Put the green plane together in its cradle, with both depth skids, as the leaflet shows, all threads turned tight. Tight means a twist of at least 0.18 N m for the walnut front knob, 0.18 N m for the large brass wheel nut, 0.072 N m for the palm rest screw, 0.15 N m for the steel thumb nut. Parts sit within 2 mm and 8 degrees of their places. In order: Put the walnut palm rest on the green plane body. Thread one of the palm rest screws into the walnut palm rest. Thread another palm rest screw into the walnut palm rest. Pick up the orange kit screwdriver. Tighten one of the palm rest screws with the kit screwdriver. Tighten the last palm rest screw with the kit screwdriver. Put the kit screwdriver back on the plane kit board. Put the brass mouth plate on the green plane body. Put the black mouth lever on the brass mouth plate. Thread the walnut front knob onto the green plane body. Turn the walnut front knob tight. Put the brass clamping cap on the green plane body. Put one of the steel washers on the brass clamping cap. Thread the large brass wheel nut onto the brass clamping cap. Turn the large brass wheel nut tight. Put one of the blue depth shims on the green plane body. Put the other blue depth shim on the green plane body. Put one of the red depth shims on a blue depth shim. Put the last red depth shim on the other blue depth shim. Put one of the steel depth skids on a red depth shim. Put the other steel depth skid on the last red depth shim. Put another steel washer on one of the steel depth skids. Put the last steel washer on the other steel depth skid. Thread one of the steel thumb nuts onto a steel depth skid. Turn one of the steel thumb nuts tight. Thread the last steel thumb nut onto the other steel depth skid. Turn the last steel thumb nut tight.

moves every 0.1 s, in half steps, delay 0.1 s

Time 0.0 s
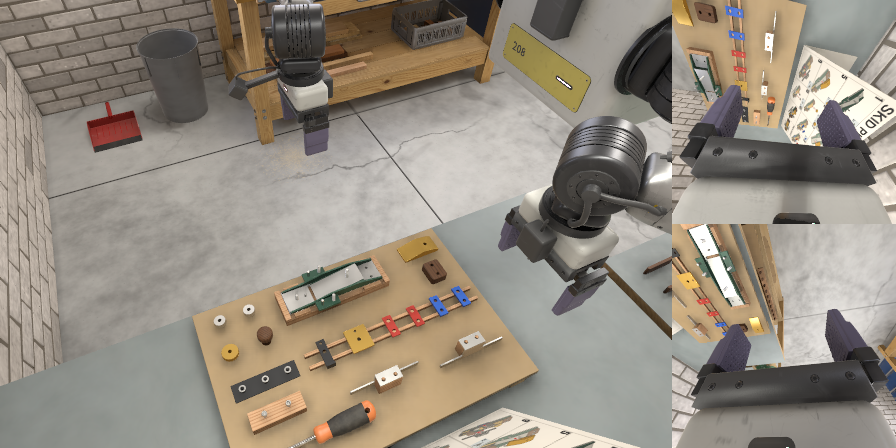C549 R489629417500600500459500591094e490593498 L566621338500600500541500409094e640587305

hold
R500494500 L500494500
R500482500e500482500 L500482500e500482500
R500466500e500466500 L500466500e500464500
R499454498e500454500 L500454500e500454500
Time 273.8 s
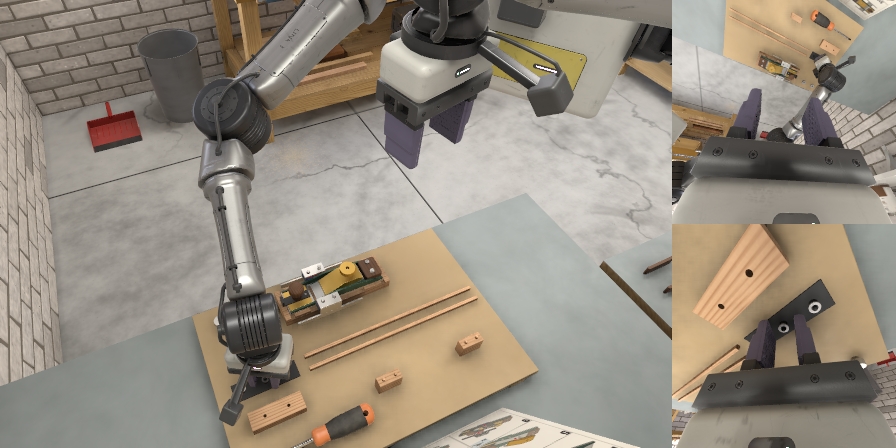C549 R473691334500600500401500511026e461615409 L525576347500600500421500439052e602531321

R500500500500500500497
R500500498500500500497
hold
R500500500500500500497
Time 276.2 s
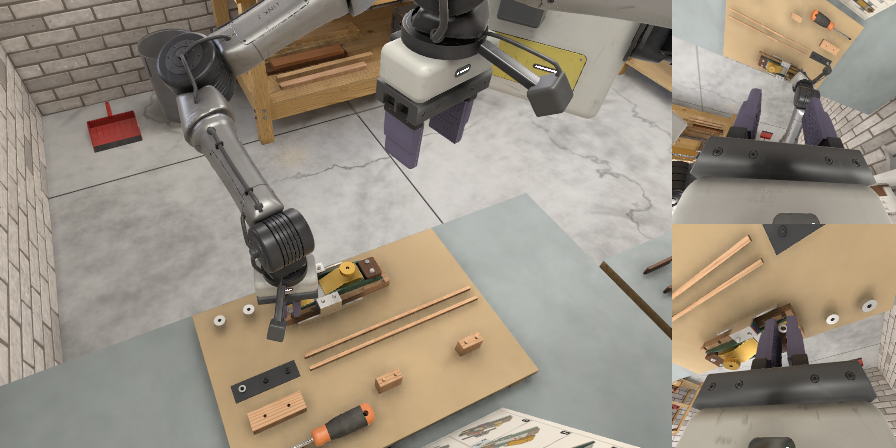C549 R487674366499600499402499478010e444606431 L525576347500600500421500439052e602531321

R546504606502472498500
R537516591502472498500
R525528562500478500500
R516534533500486500500e501510512
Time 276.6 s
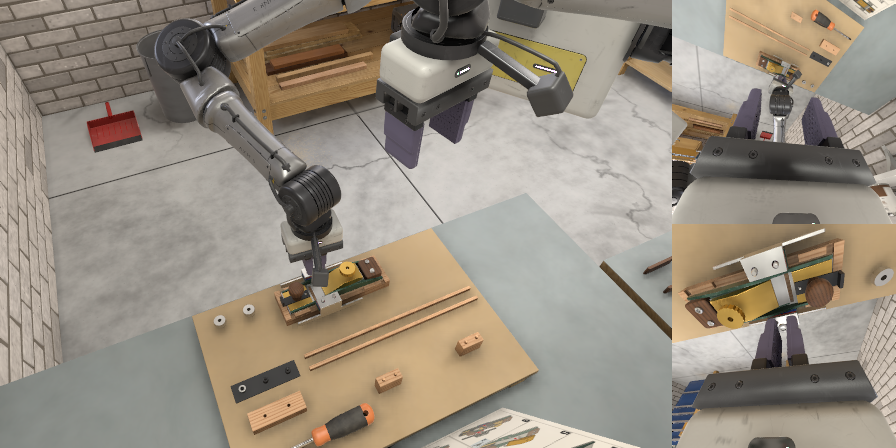C549 R494677383500600499407500463010e442608441 L525576347500600500421500439052e602531321

R507524513
hold
hold
hold
hold
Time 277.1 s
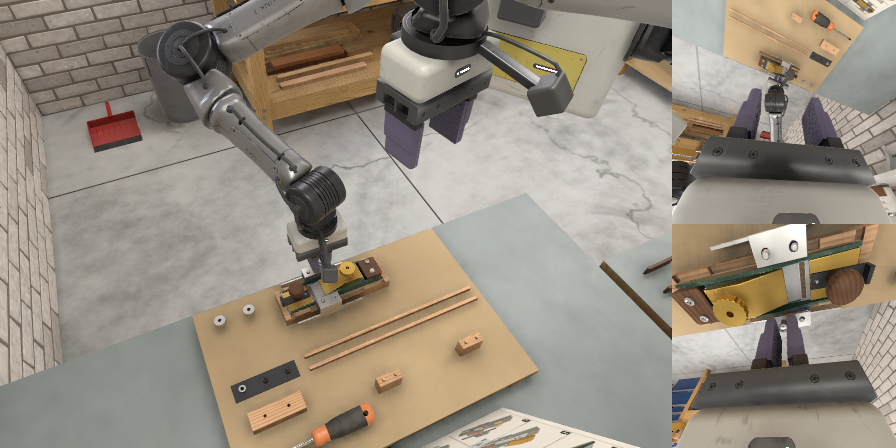C549 R495680384500600500408500460010e442608441 L525576347500600500421500439052e602531321

hold
R500500500500498500500
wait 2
R498502500
R498504498502498500500
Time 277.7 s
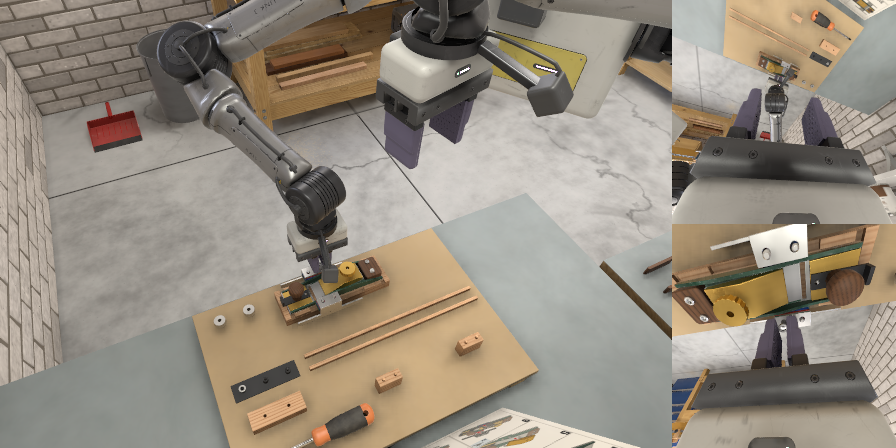C549 R495680384500600500409500459010e442608441 L525576347500600500421500439052e602531321

R500508498
R502510500
R502510502
R502510502
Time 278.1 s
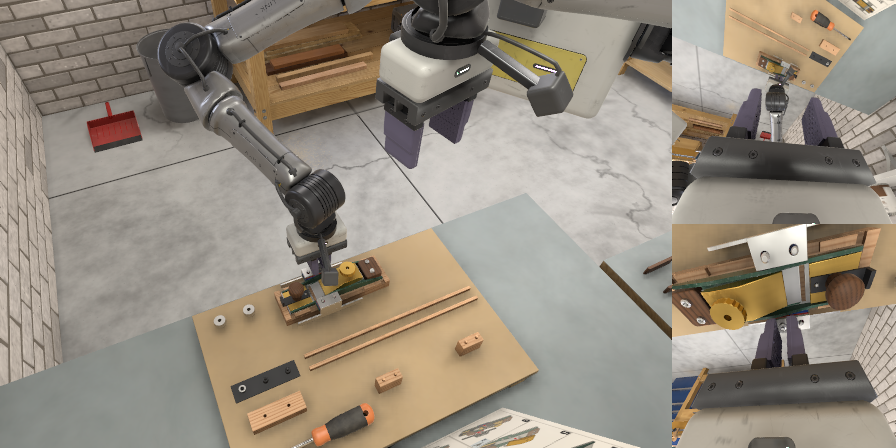C549 R494682384500600500409500459011e442609441 L524576347500600500421500439052e602531321

R502508500
R500502500500500500497
hold
R500500500
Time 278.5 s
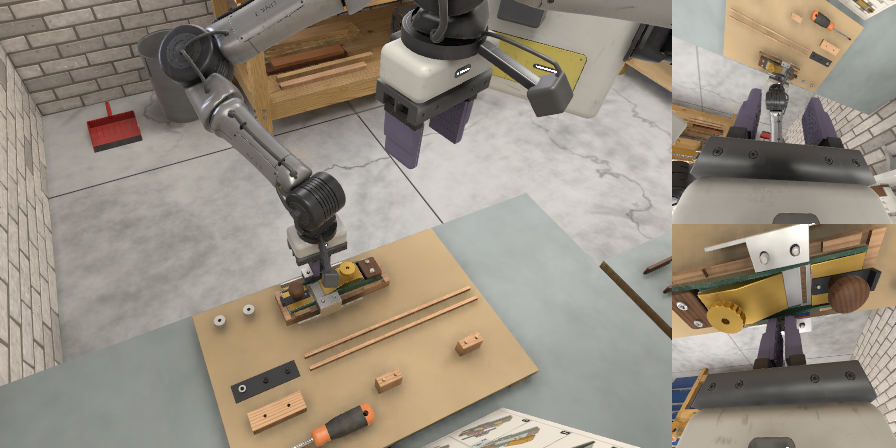C549 R494683384500600501409500459007e442610441 L525576347500600500421500439052e602531321

hold
hold
hold
hold
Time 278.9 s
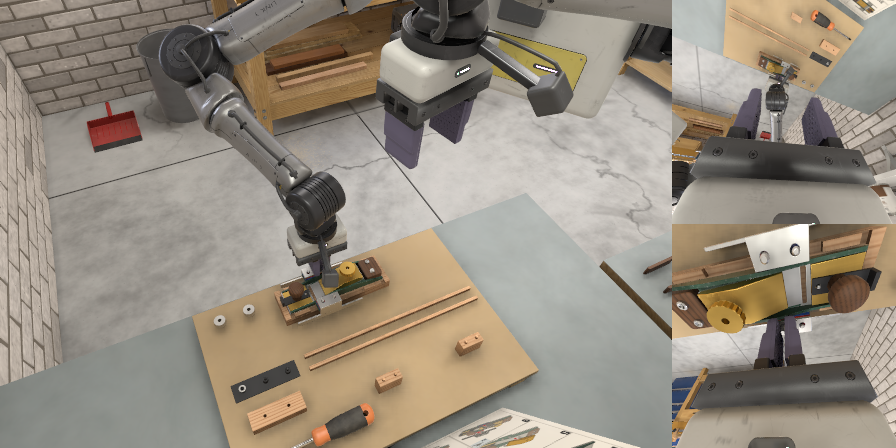C549 R494683384500600501409500459007e443610441 L525576347500600500421500439052e602531321

hold
hold
hold
hold
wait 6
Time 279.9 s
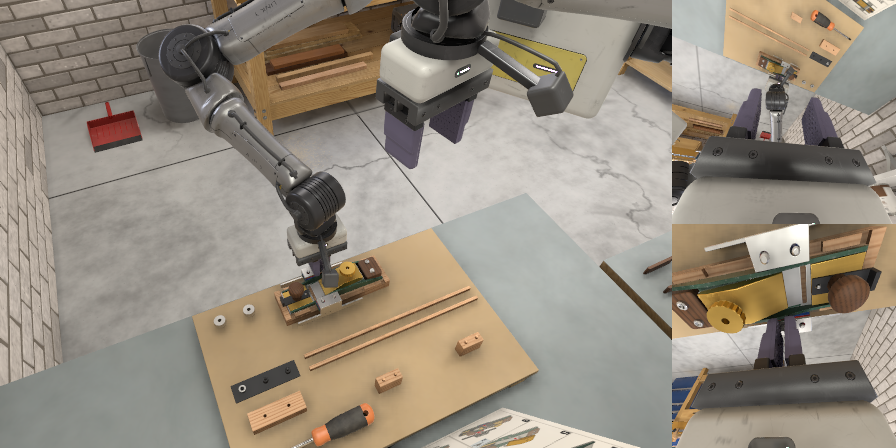C549 R494683384500600501409500459007e442610441 L525576347500600500421500439052e602531321

hold
hold
hold
hold
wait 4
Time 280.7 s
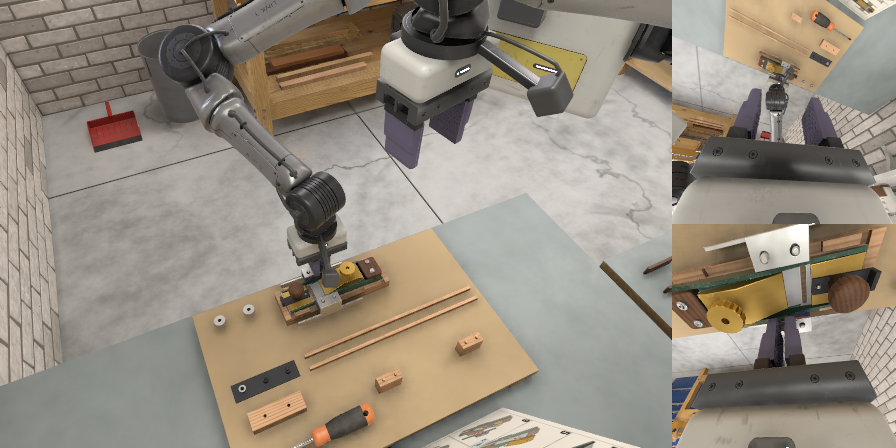C549 R494683384500600501409500459007e442610441 L525576347500600500421500439052e602531321

hold
hold
hold
hold
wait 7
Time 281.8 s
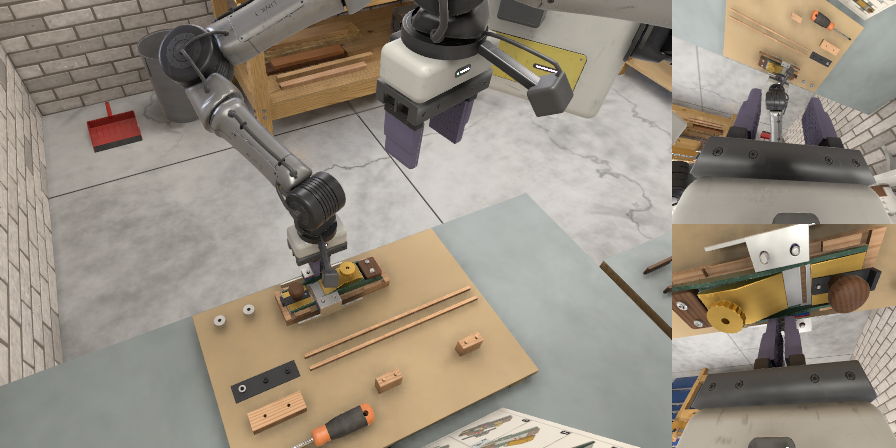C549 R494683384500600501409500459007e442610441 L525576347500600500421500439052e602531321

hold
hold
hold
hold
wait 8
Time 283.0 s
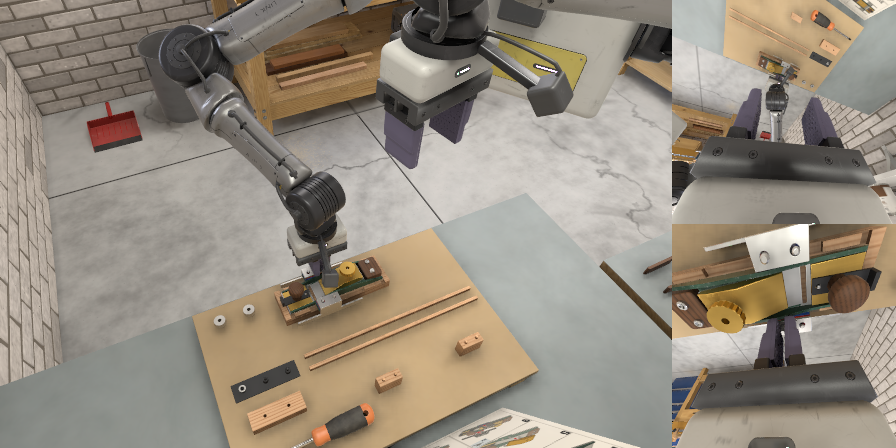C549 R494683384500600501409500459007e442610441 L525576347500600500421500439052e602531321

hold
hold
hold
hold
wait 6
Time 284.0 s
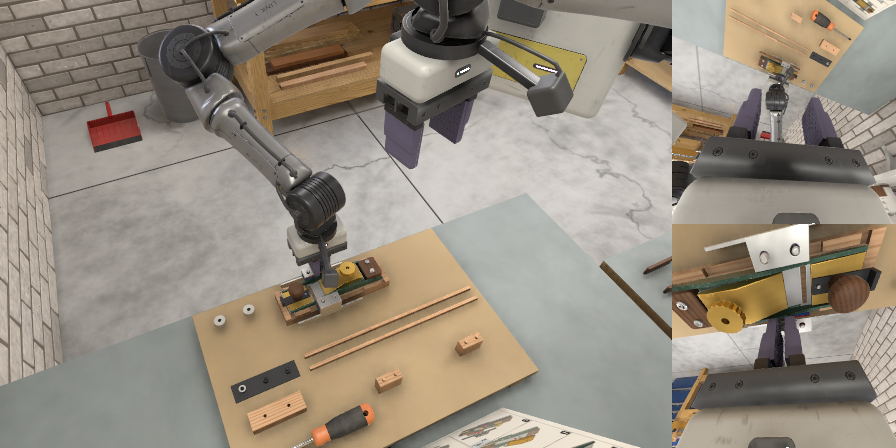C549 R494683384500600501409500459007e442610441 L525576347500600500421500439052e602531321

hold
hold
hold
hold
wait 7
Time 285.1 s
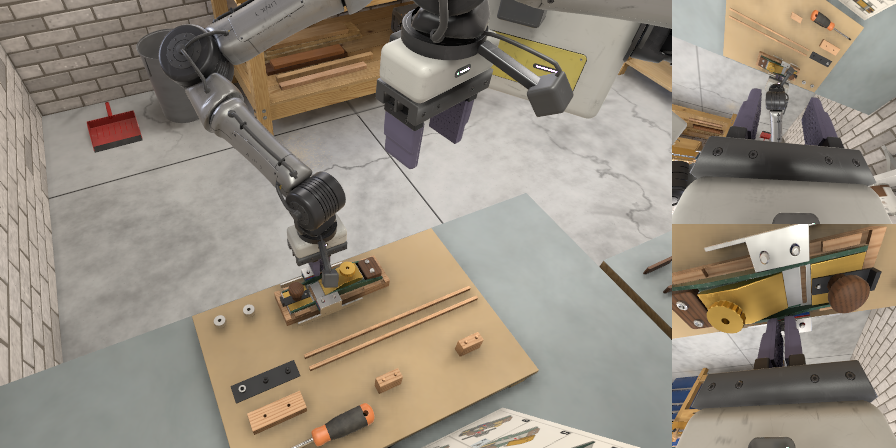C549 R494683384500600501409500459007e442610441 L525576347500600500421500439052e602531321

hold
hold
hold
hold
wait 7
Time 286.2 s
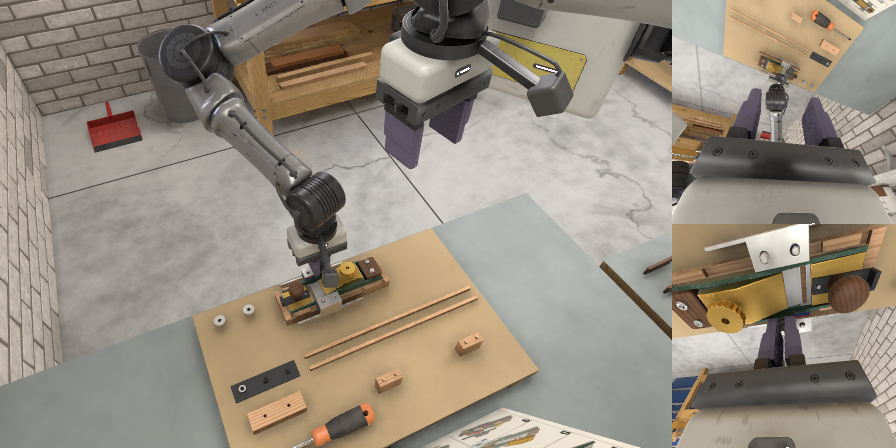C549 R494683384500600501409500459007e442610441 L525576347500600500421500439052e602531321

hold
hold
hold
hold
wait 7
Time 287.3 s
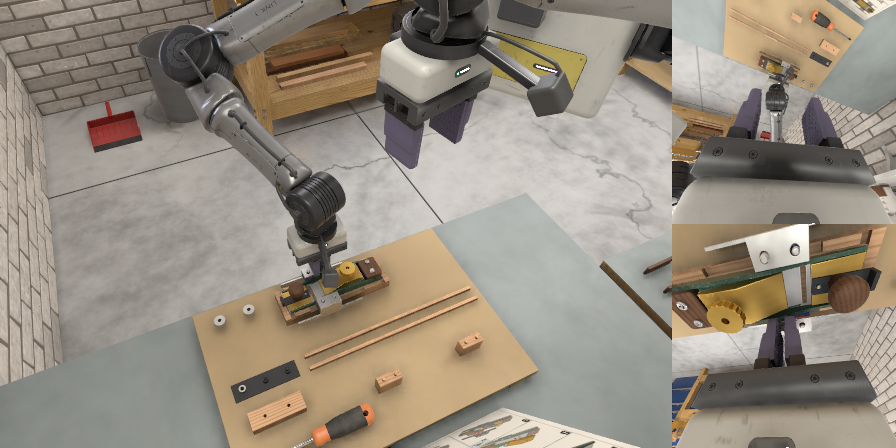C549 R494683384500600501409500459007e442610441 L525576347500600500421500439052e602531321

hold
hold
hold
hold
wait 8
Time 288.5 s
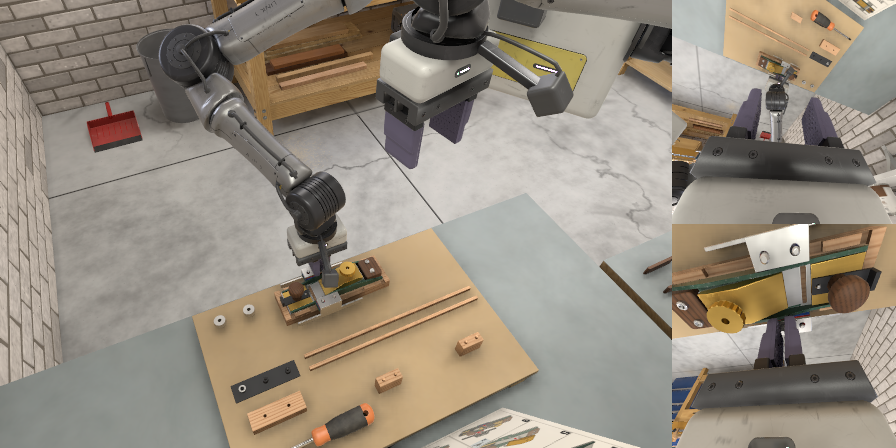C549 R494683384500600501409500459007e442610441 L525576347500600500421500439052e602531321

hold
hold
hold
hold
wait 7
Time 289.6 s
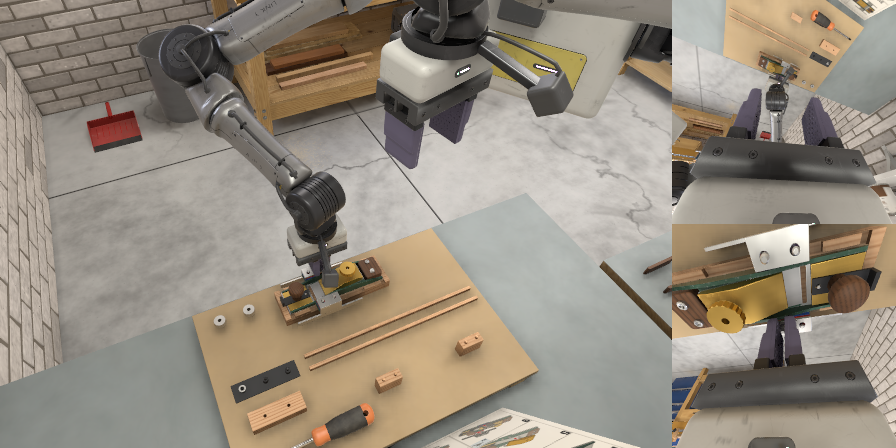C549 R494683384500600501409500459007e442610441 L525576347500600500421500439052e602531321

R500500500500500500507
hold
hold
hold
hold
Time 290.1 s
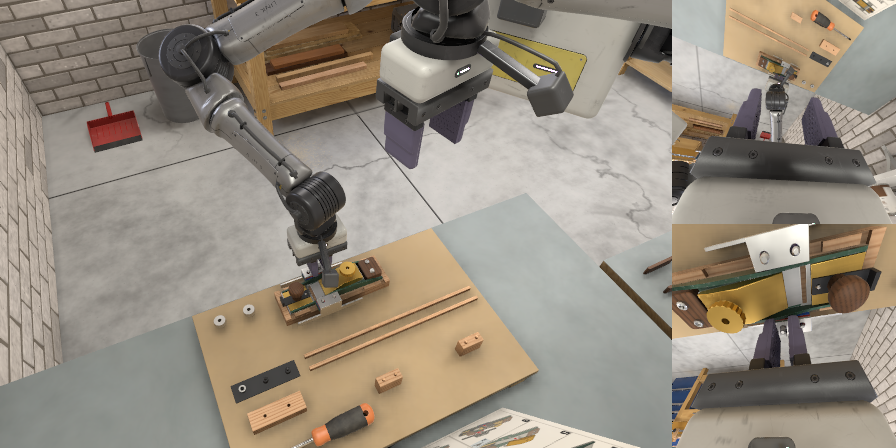C549 R494683384500600501409500459014e442610441 L525576347500600500421500439052e602531321

hold
hold
hold
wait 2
R500494500
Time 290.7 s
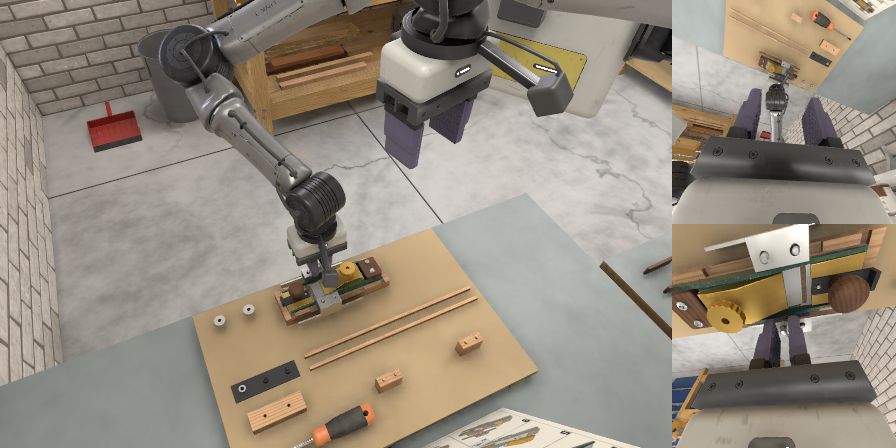C549 R494683384500600501409500459014e442610441 L525576347500600500421500439052e602531321

R500488500
R500490500
R500494500
R494498498
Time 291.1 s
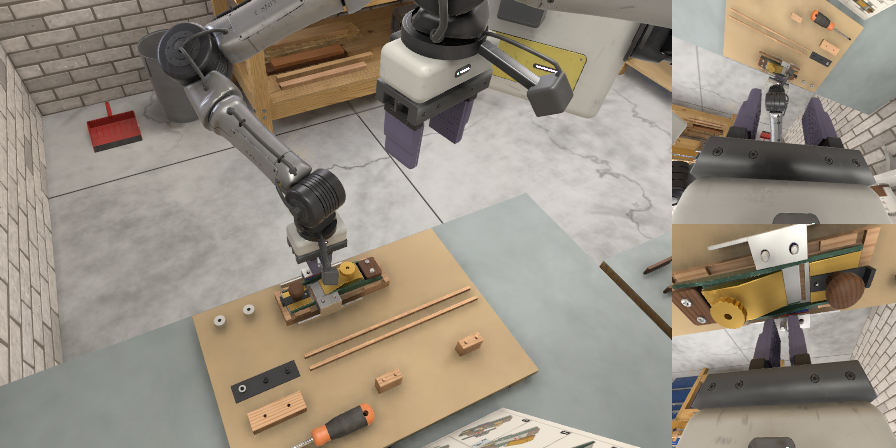C549 R494681384500600500409500459014e442609441 L525576347500600500421500439052e602531321

R488500495
R488500495
R490500497
R492500497
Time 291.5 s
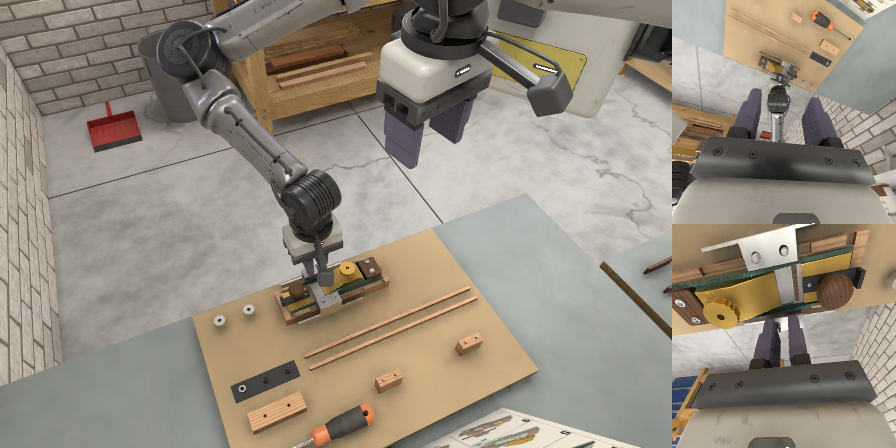C549 R492681383500600501409500459014e442608441 L525576347500600500421500439052e602531321

R492500495
hold
hold
hold
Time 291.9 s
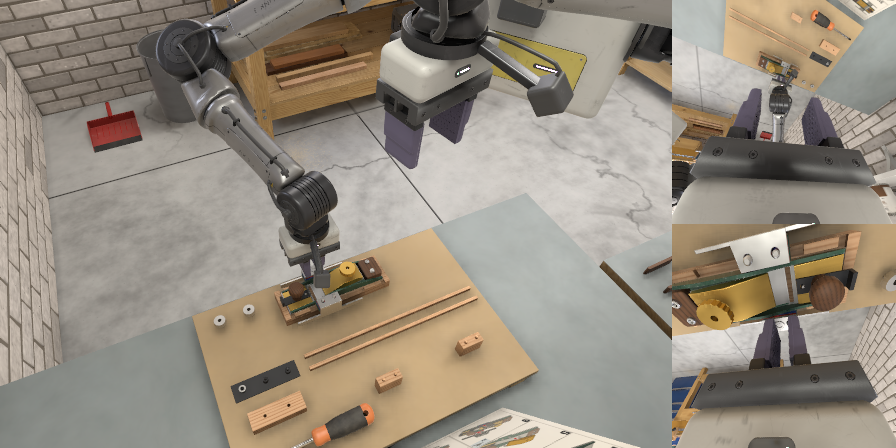C549 R491681382500600501409500459014e442608441 L525576347500600500421500439052e602531321

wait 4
R500498500
R500496500500496500503
R500494500500482500500
R500492500500462500500
R498490500500430500500
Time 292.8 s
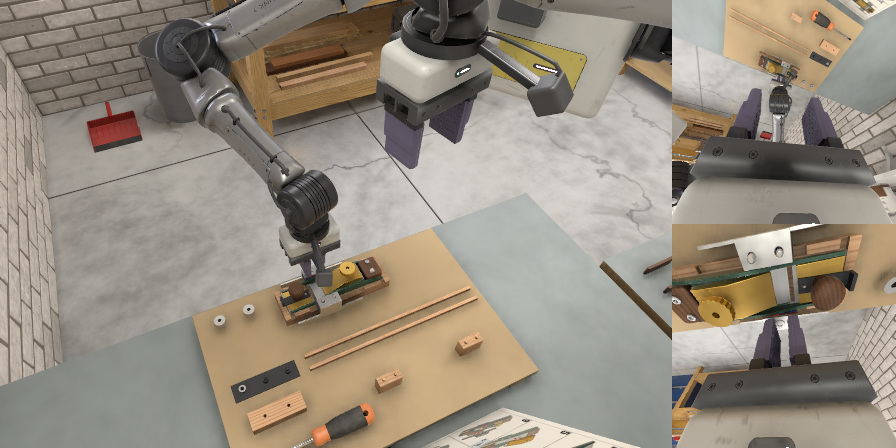C549 R491679382500600500416500446017e441606441 L525576347500600500421500439052e602531321

R498490500500404500500
R498492498500394500500e493468481
R498496498502392500500e496470480
R498502498500390500500
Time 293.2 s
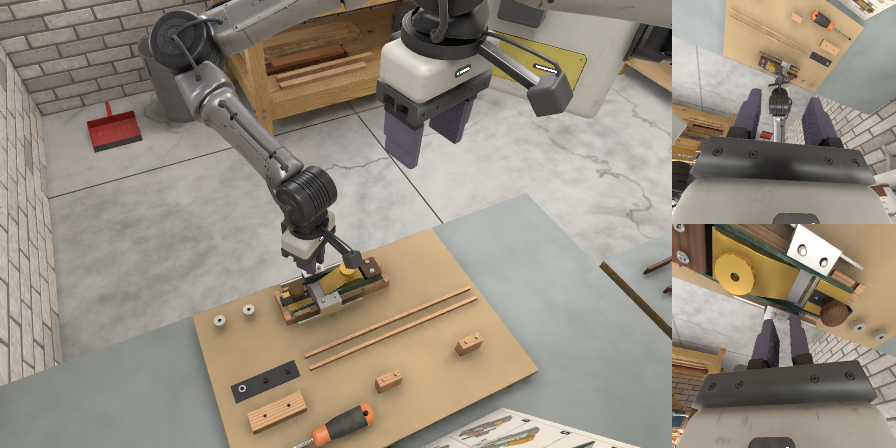C549 R491678382499600500466500406017e440601438 L525576347500600500421500439052e602531321

R500508498500394498500
R500508500500416500500
R500504500500444500500e499484488
R500502500500472500500
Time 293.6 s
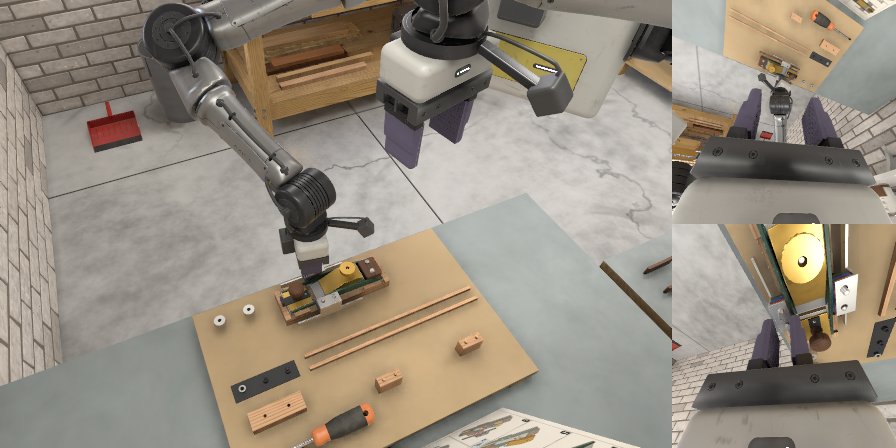C549 R491679382500600500538500408017e440597435 L525576347500600500421500439052e602531321

hold
hold
hold
hold
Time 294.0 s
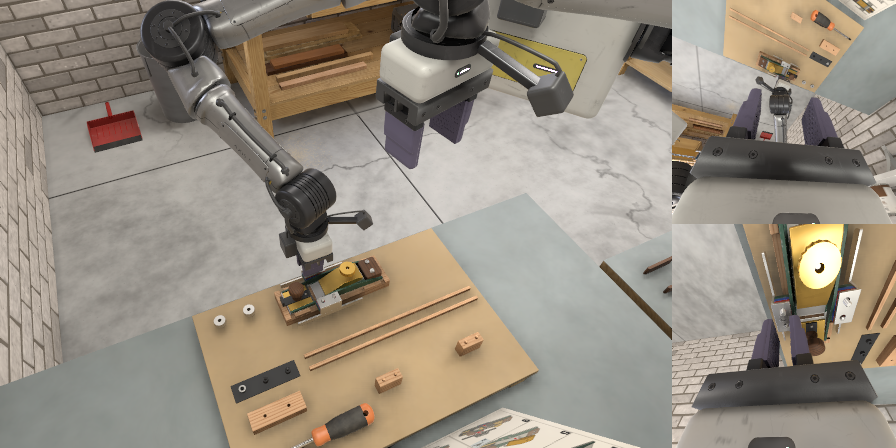C549 R491679382500600500541500409017e440597435 L525576347500600500421500439052e602531321

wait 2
R500508500
R500516500502502500500
R500518500
R500514500
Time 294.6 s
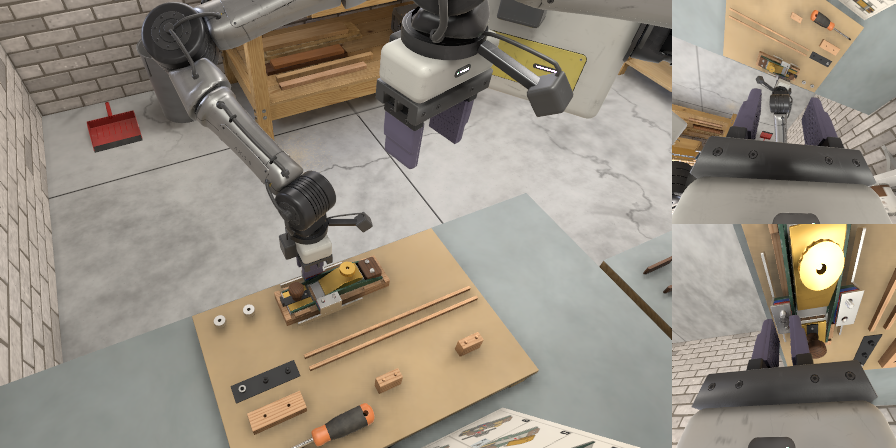C549 R491681382500600501540501409017e440598434 L525576347500600500421500439052e602531321

R500508500
hold
R500502500500500500497
hold
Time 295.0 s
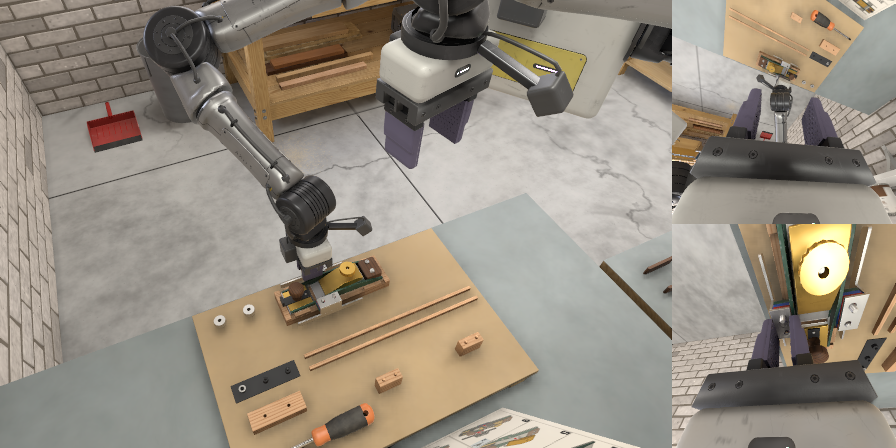C549 R491683382500600501540501409017e441599434 L524576347500600500421500439052e602531321

R500502500500500500497
R500502500500500500497
hold
R500502502500500500497
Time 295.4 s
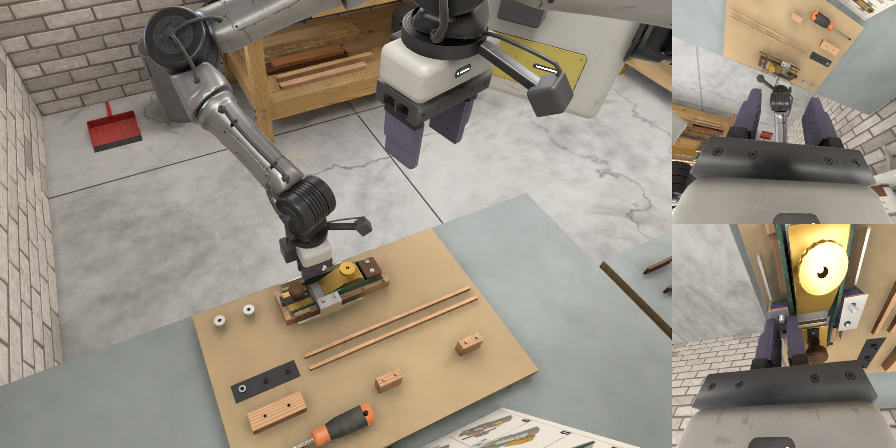C549 R491683382500600500540500409011e441599434 L525576347500600500421500439052e602531321

hold
hold
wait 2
R502498500
R502494500
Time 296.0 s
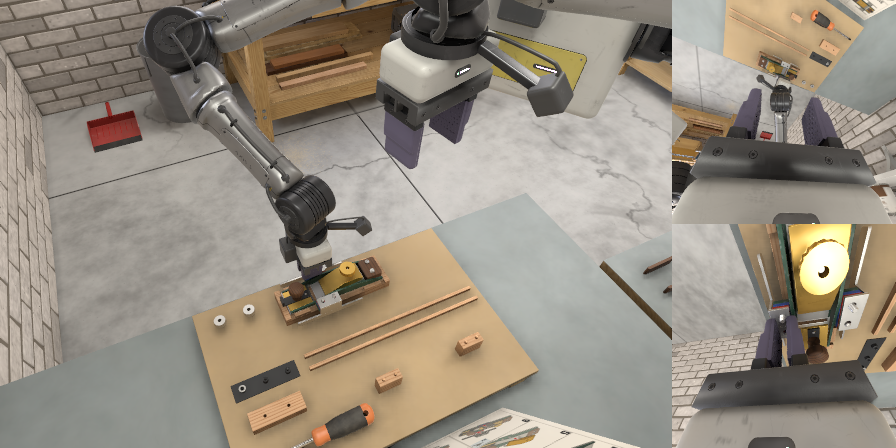C549 R491682382500600501540500409010e440599434 L525576347500600500421500439052e602531321

R500488500
R500486500
R504490500
R510496503
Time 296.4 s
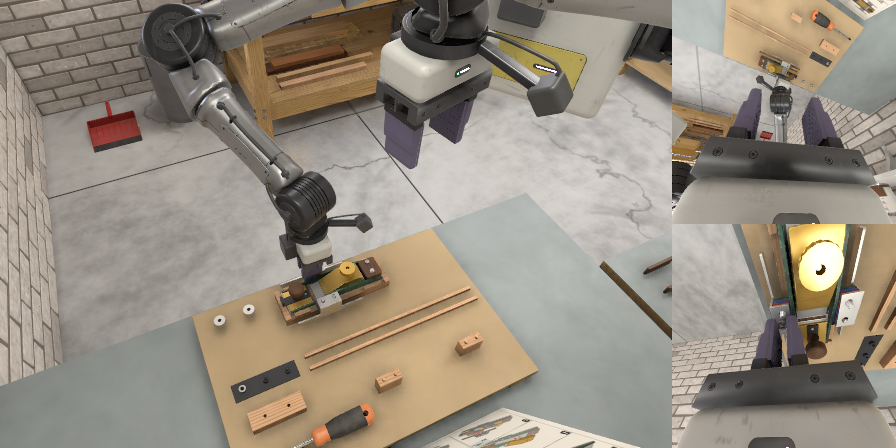C549 R491680382500600501540501409010e440598434 L524576347500600500421500439052e602531321

R512500505
R510502505
R506502502
hold
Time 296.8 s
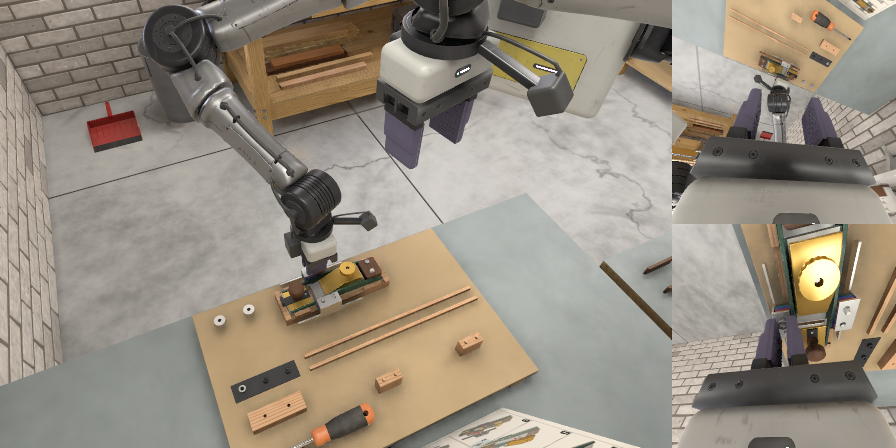C549 R493680383500600500540501409010e440598434 L525576347500600500421500439052e602531321

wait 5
R500500498
R502502498
hold
R500500500
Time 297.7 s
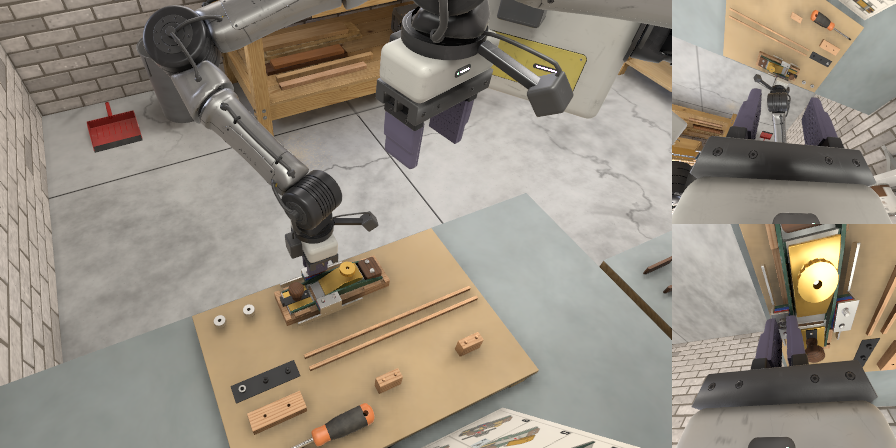C549 R493681383500600500540500409010e441598433 L525576347500600500421500439052e602531321

hold
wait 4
R500502500
R500504500
R500504500
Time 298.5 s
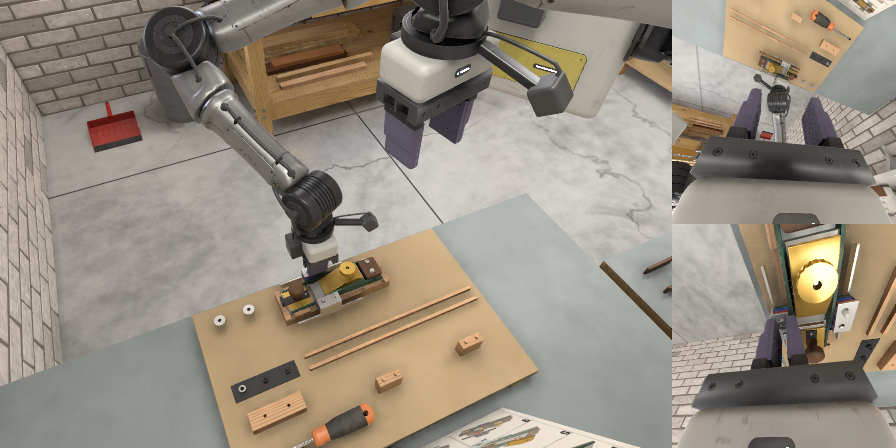C549 R493681383500600501540500409010e441599433 L525576347500600500421500439052e602531321

R500504500
R500506500
R500506500
R500504500
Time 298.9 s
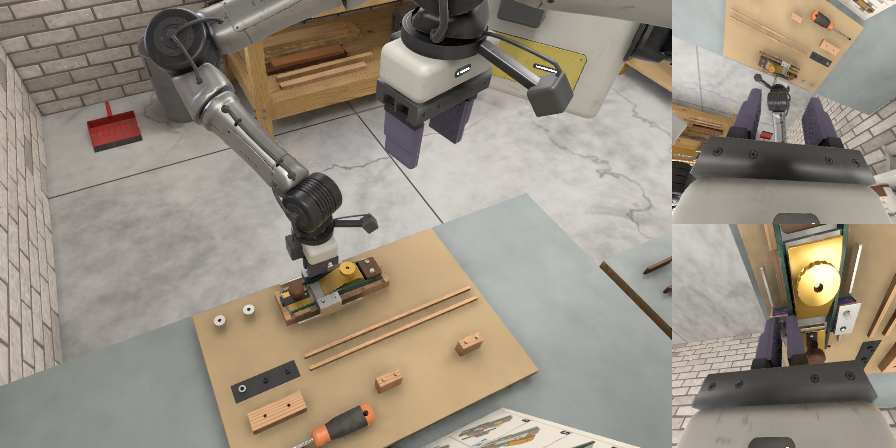C549 R493682383500600501540500409010e441599433 L525576347500600500421500439052e602531321

R500502500
R500502500
hold
hold
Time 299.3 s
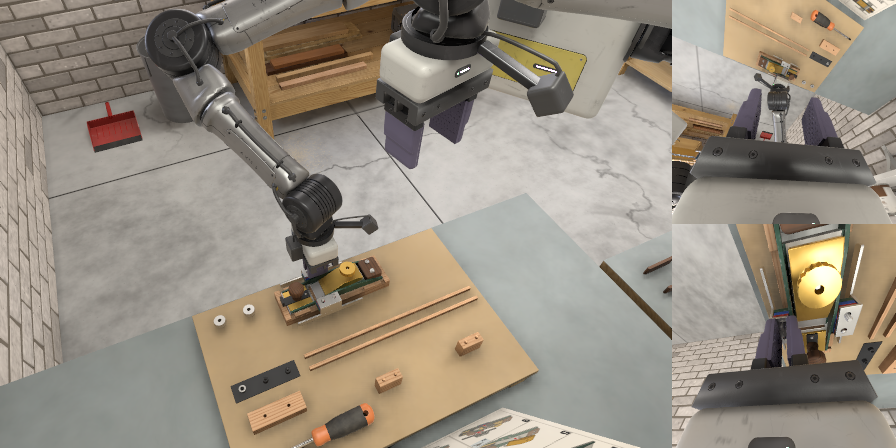C549 R493683383500600501540500409010e441599433 L525576347500600500421500439052e602531321

hold
hold
R500500500500500500506
hold
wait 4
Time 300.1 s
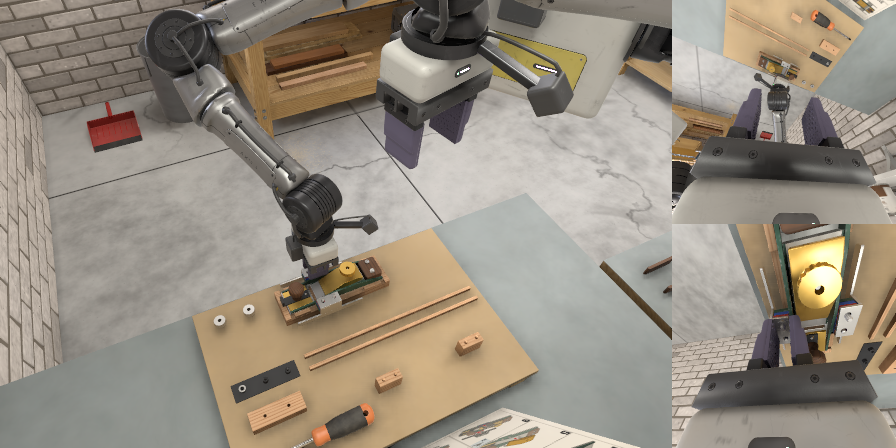C549 R493683383500600501540501409016e441599433 L525576347500600500421500439052e602531321

R500496500
R500488500
R497472492500504500510
R490452479500512500500
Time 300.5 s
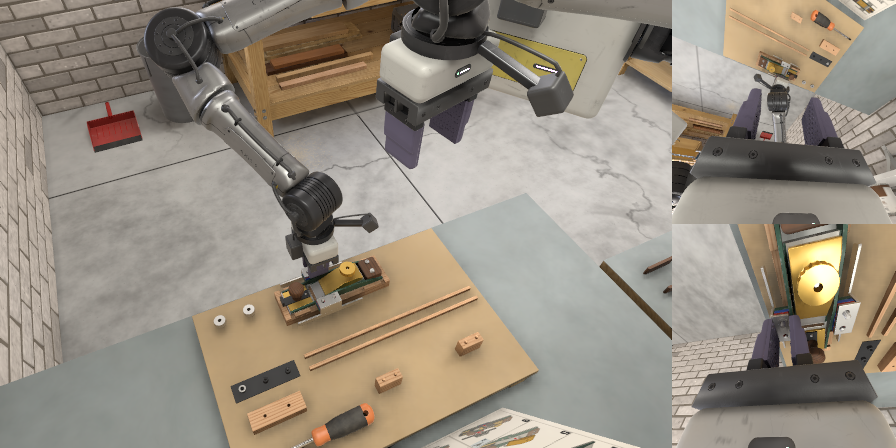C549 R493678381500600500538500408016e440598433 L525576347500600500421500439052e602531321

R474452452500522500500
R454474414500534500500
R444500390500540500500e520496445
R443516383500542500500
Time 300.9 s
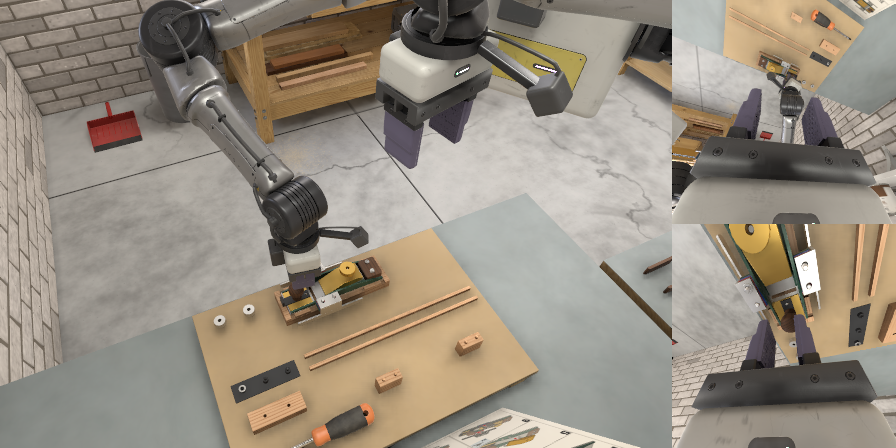C549 R484674366500600501518501402026e442595427 L525576347500600500421500439052e602531321

R441524383500544500500
R440532385500544500500
R444532389498542502500
R449534400498542502500
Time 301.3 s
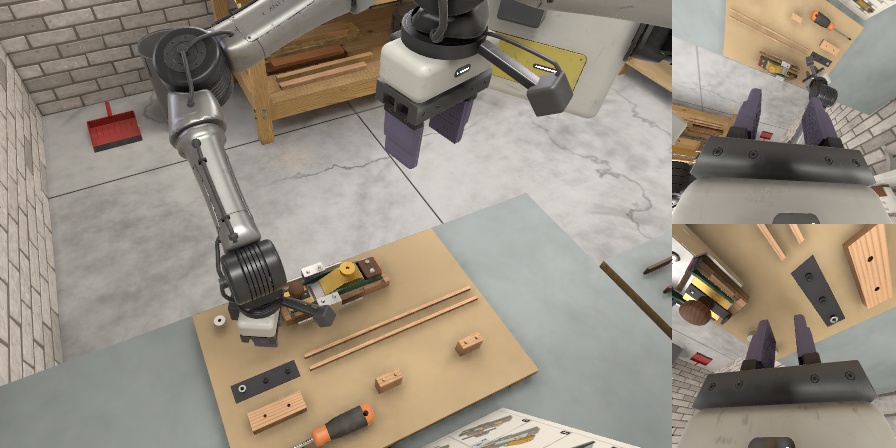C549 R470680338500600501481501402026e451600413 L525576347500600500421500439052e602531321

R460538423498538502500
R472542450498528502500
R484532473500516502500
R495516490
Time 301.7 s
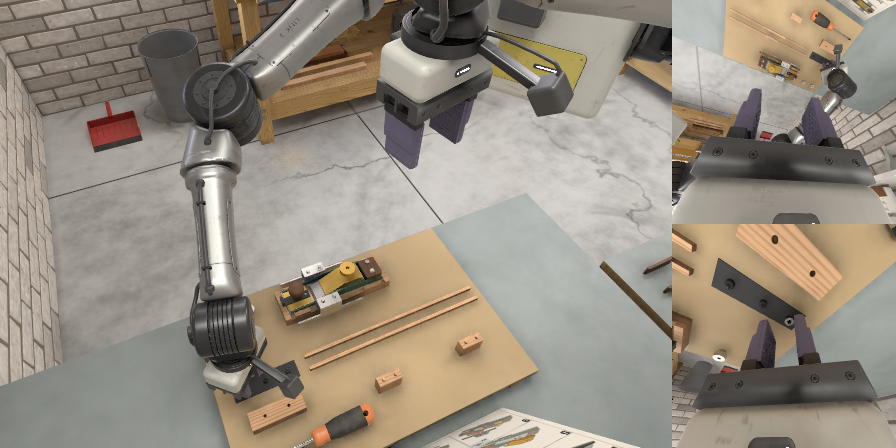C549 R465687328500600501464501407026e462607403 L525576347500600500421500439052e602531321

Re504498494
hold
hold
R500502500
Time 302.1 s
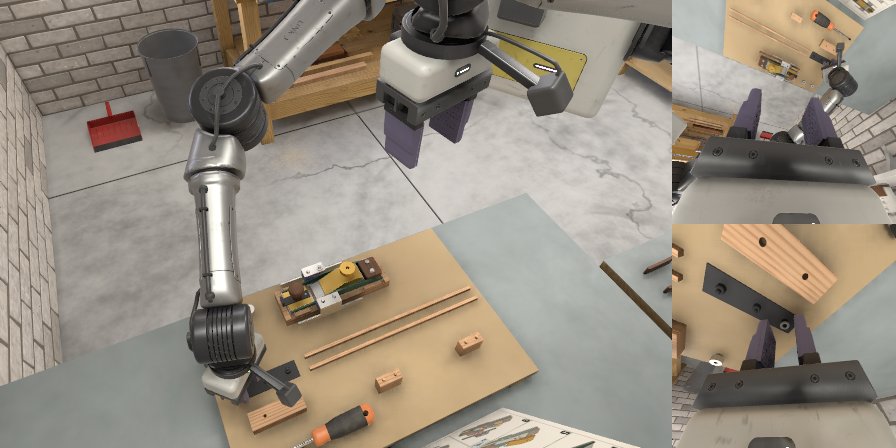C549 R465687328500600500464500407026e463606402 L525576347500600500421500439052e602531321

hold
hold
hold
R500508500498500500500
R498518500
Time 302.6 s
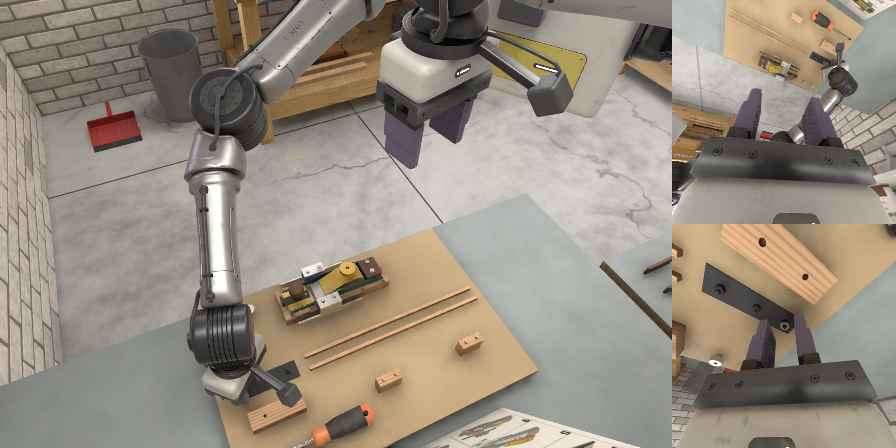C549 R465689328500600500464500407026e463607402 L524576347500600500421500439052e602531321

R498520502
R500514500
R500506500
hold
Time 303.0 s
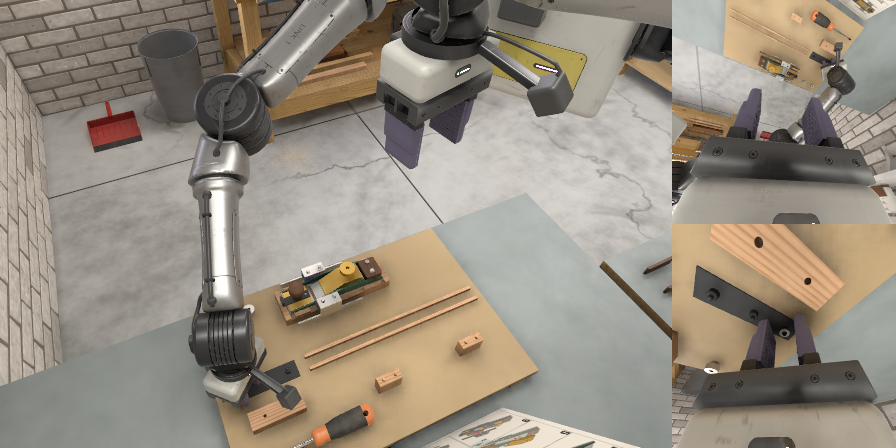C549 R465691328500600500464500407026e464609402 L525576347500600500421500439052e602531321

R500500500500500500497
R500500500500500500497
hold
hold
R500500500500500500497
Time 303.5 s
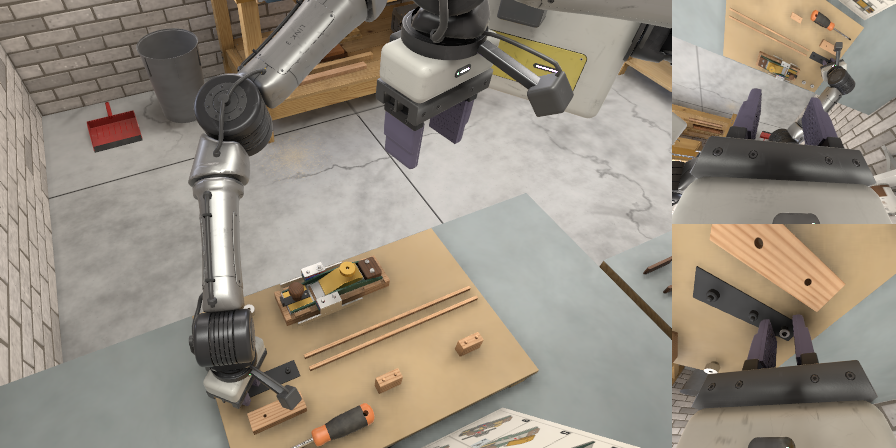C549 R465691328500600500464500407023e464609402 L525576347500600500421500439052e602531321

hold
R500500500500500500497
hold
R500500500500500500497
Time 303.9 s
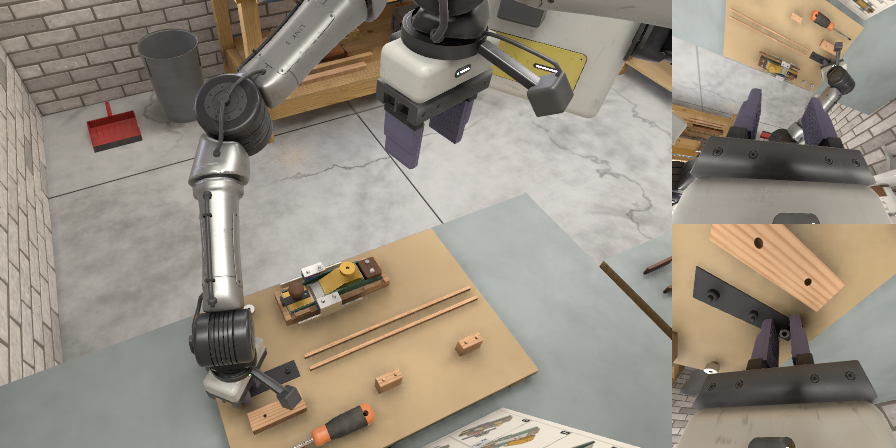C549 R465691328500600500464500407017e464609402 L525576347500600500421500439052e602531321

hold
R500500500500500500497
hold
R500500500500500500497
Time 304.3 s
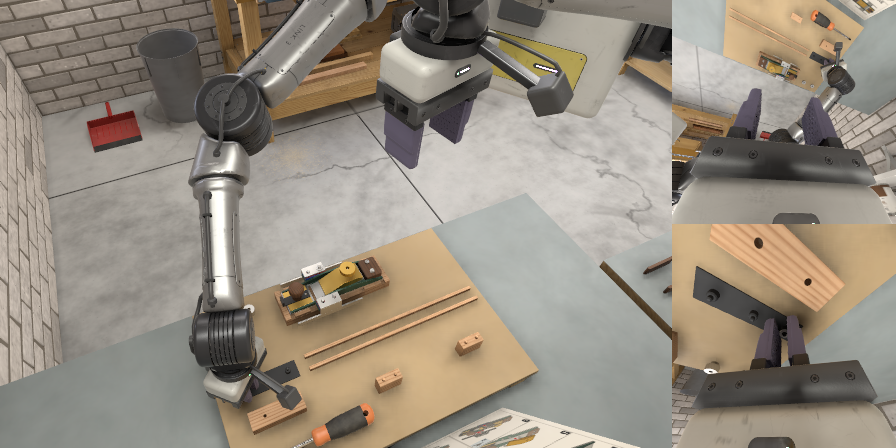C549 R465691328500600500464500407011e464609402 L525576347500600500421500439052e602531321

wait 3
R500494500
R504486504500502500500
R522482522500510500500
R543480545500520500500e457478535
R567476571500534498500e448474548
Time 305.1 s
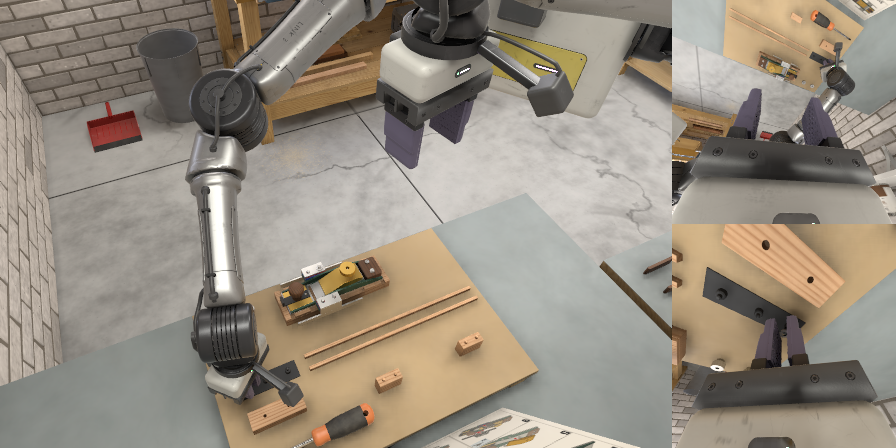C549 R468688331500600499459499409011e459606406 L524576347500600500421500439052e602531321

R582468586500548498500
R589466595500554500500
R591468595502556500500
R589474591502556498500
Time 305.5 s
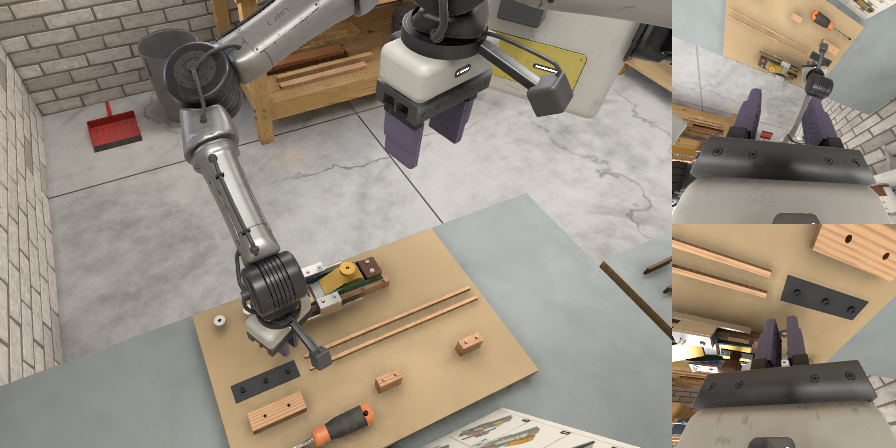C549 R488680352499600499427499432011e449603417 L525576347500600500421500439052e602531321

R580482582500552498500e488508527
R559498563500542498500
R537512539500528498500
R521512518502514498500
